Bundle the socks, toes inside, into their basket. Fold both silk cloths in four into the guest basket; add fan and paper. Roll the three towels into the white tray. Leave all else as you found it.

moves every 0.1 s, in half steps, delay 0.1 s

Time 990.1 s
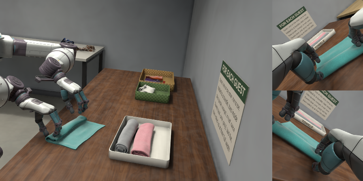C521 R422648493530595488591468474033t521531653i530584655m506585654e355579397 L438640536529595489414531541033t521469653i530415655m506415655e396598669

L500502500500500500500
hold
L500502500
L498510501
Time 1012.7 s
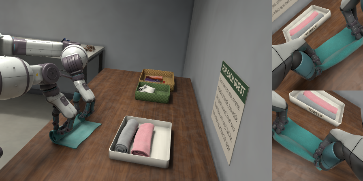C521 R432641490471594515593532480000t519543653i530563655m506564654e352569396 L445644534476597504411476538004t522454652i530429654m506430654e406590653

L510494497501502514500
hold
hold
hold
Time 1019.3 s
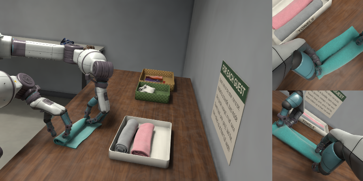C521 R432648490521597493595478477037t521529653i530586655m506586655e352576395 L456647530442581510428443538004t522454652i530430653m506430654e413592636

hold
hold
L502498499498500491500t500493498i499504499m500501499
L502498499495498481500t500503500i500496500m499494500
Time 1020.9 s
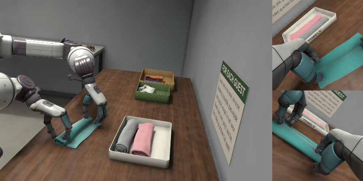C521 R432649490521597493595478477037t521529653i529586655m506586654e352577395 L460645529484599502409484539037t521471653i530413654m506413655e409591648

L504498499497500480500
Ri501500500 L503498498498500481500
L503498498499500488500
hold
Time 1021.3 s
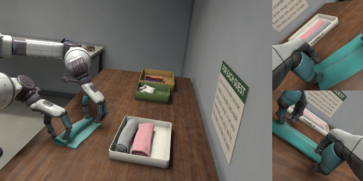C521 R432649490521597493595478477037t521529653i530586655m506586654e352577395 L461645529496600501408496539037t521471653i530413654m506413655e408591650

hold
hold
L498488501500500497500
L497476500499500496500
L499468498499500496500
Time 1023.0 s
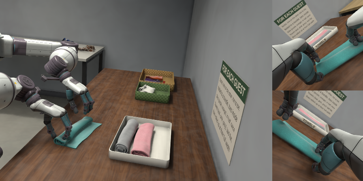C521 R432649490521597493595478477037t521529653i530586655m506587654e352577395 L445639534521597493410522538037t521471653i530413654m506413655e400593664

L502500499
hold
hold
hold
L502512499
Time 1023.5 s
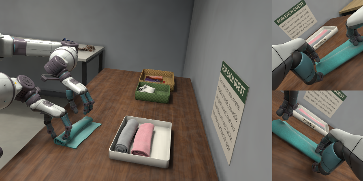C521 R432649490521597493595478477037t521529653i529586655m506586654e352577395 L446639534521597493410522538037t521471653i530413654m506413655e400593664

Ri501500500m499500500 L503522498501500502500
L503528498
L503528498500500503500
L504536499500500503500
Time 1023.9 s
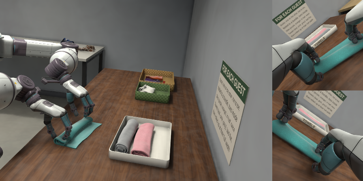C521 R432649490521597493595478477037t521529653i530586655m505586654e352577395 L446644533520598493410521538037t521471653i530413654m506413655e400596663

L507540500501500502500
Rm501500500 L504530499501500502500e500508497
hold
hold
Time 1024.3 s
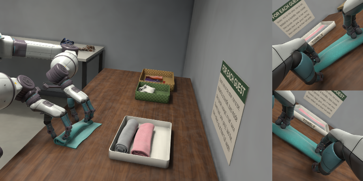C521 R432648490521597493595478477037t521529653i530586655m506586654e352577395 L447649533519598494410520538037t521471653i530413654m506414654e400598662

hold
R504502499t500501500i500498500m500498500 L503504500t500498500i500500501m500502500
R506502498t500505500i500495500m500495500 L506504498t500495500i500504500m500505500
R506502498t500508500m500492500 L506504498t500491500i500507500
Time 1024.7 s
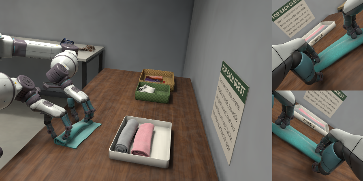C521 R432649490521597493595478477034t522530653i530584655m506585654e352577395 L447649533519598494410520538034t521469653i530415655m506416654e400598662

R506502498t500509500i500495500m500495500 L506504498t500496500i500505500m500505500
R506502498t500504500i500495500m500495500 L506504498t500497500i500504500m500505500
R506502498t500503500i500495500m500496500 L507504500t500497500i500505500m500505500
R506502498i500498500m500499500 L507504500
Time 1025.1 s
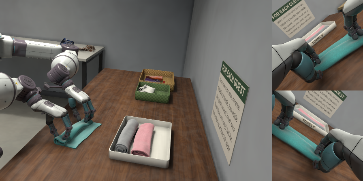C521 R433648489521597493595478477021t522538653i530579655m506579655e352577395 L448649533519598493410520538022t521464653i530421655m506421654e401598662

R506502498t500507498i500495498m500497499 L507504500t500501500i500501500m501500500
Rt501512497i499492498m500496499 Lt500495499i500503499m500502500
Rt501512497m500496499 Lt501490497i500506498m500503499
Lt501487497i500507498m500504499
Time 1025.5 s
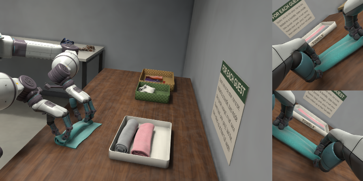C521 R434648489521597493595478477009t522546651i529574654m506576654e352577395 L449649532519598493410520538014t522459652i530424654m506424654e401598662

Ri500495498m500497499
Rt500504499i500496499
Rt500502500i500498500m500498500 Li499505499m500502500
Rt500501500i500498500
R502502499t500506498i500495498m500496499 Lt500495499m500503500
Rt501508498i500493498 L503504500t500494498i500506498
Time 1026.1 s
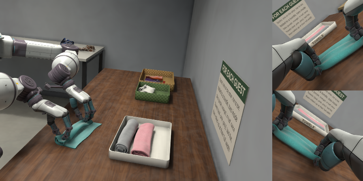C521 R434648489521597493595478477009t522545652i530573654m506575654e352577395 L449649532519598493410520538007t522454651i529427654m506426653e401598661

R503502498m500496499 Lm500503499
R504502499 L503504500t500493498m500503499
R504502499t500508498m500496499 L503504500
R504502499 L504504499
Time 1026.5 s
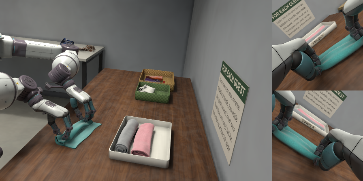C521 R435648489521597493595478477006t522546652i530572654m506573654e352577395 L450649532519598493410520538005t522453651i530428653m506428653e401598661

Rt500509497i500493498
Li500505499
R502502499m500497499 L501504502m500502500
hold
Li500506499
Lt500492498m500503500
Li500506498m500503499
hold
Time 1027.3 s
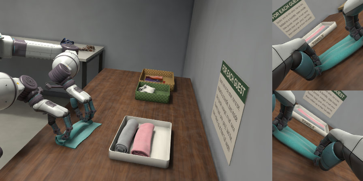C521 R435648489521597493595478477005t522546652i530572654m506572654e352577395 L450648532519598493410520538004t522454652i530430654m506429653e401598661

Lt500490497i500506498m500503499
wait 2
R506498498502502509500 L504500499503500508500
R509494496505502519500 L507494500505502516500
R512490496508502524500e502476503 L509490498506502521500m500503499
R511490494508502524500e502476503 L510488497507504522500
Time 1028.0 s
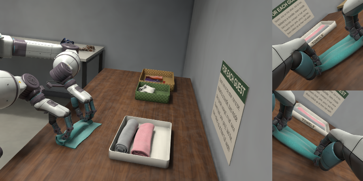C521 R436647489513599495596486476005t522546652i530572654m506571654e352574395 L451648532512599495409513539003t522453652i530430654m506430653e402595659

R514486495508502524500e504478505 L512486496507502522500e516470478
R514486495509500526500m500497499e502484503 L513486497507500525500i499506498
R516484495511500524500e502484503 L515484496507500525500
R515488493512498526500 L515488496506500528500
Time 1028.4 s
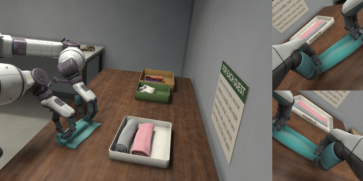C521 R437645488496600502597504475005t522546652i530571654m506571653e353570396 L452645532496600500408496540002t522453652i530430654m506431653e406590655

R518490494512498526500 L518488494505500526500
R521492494514498525500t500510497 L520492493505500526500i500507498
R522494493513500523500 L521494494505500526500
R521494491511500521500 L519494495504500525500m500502500
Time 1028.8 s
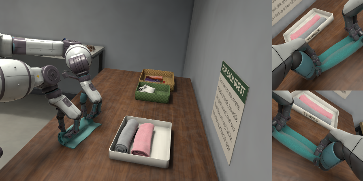C521 R440643487479597511595523477004t522546652i530571654m506570653e355570398 L455643531477597504411477540002t522453652i530430654m506431653e409588648

R514496495508500514500i500494498 L513496497502500516500
L504498499500500507500
Lt501491497
Lm500502499
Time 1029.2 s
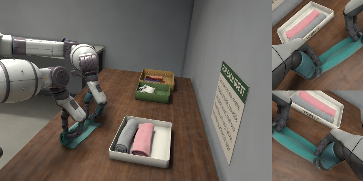C521 R442642486471594515592532479004t522546652i530571654m506570653e356570398 L457642530467594506414468539001t521453652i530431654m506432653e410588645

hold
hold
R510502497504498509500 L510502497502500509500
R518504494511498517500 L519504495502500519500
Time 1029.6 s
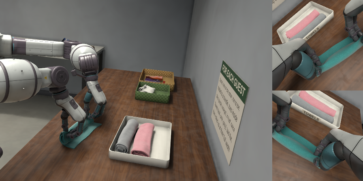C521 R442642487471594515592532479004t522546652i530571654m506570653e356571399 L457642530467594506414468539001t521453652i530431654m506432653e410588645

R526506491514498522500e518502514 L527506492502502526500
R526508491513498523500e522506516 L526508491502502526500e516500458
R524508492509498518500e525510519 L522508493503502520500
R521510494508498514500e518514514 L519508495504500515500
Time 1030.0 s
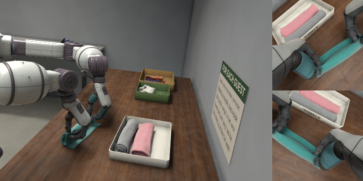C521 R447643485456587522586548484004t522546652i530571654m506570653e361572402 L461643529451587508421453539001t521453652i530431654m506432653e414589636

R518510494507498512500e519510515 L516512495504500515500
R520510493507498512500 L518512494503500513500
R522516493504498509500 L522516493501500512500
R525518493502500506500 L525516493
